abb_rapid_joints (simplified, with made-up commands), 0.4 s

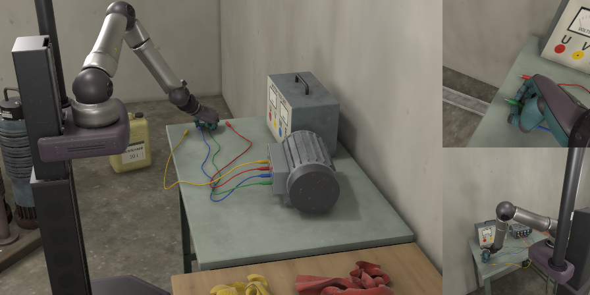R joints -71 68 -31 102 -8 -23 83, 462 382 -3, 0 39 -92, 100 0 0, 3, tips 19 32 107, 18 56 108, 6 44 74, -10 40 66, -21 40 59. Torso joints 756. Base. Camera 140 -1697 1010, 16 87 -46, 98 -19 -2
MoveAbsJ [-70.6,68.0,-31.1,102.3,-7.9,-23.1,83.4], v10, fine, tool0;
g_MoveTo 3.4;
Set_thumb [18.8,31.6,106.8];
Set_index [18.5,56.4,108.2];
Set_middle [6.4,43.8,73.8];
Set_ring [-9.9,40.3,66.2];
Set_little [-21.1,39.5,59.4];
Set_torso [756.3];
Set_base [0.0,0.0,0.0];

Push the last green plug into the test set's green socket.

MoveAbsJ [-70.6,68.5,-31.2,102.2,-7.5,-23.5,83.3], v10, fine, tool0;
g_MoveTo 0.0;
Set_thumb [20.3,51.2,95.0];
Set_index [22.6,37.8,95.6];
Set_middle [6.4,43.8,70.8];
Set_ring [-9.9,40.3,63.2];
Set_little [-21.1,39.5,56.4];
